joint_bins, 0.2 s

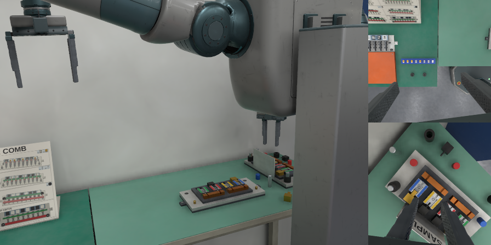R joints 67 61 -98 100 -107 65 -73, 527 -414 135, 0 0 -100, -89 -45 0, 46. L joints 9 108 1 117 110 -91 26, 400 528 535, 0 0 -100, 0 -100 0, 128. Torso joints 928. Base. Camera -500 593 608, 86 -45 -25, -48 -88 -5

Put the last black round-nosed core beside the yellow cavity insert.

126 132 129 100 141 119 129 92 128 128 128 128 128 128 128 255 129 128 128 128
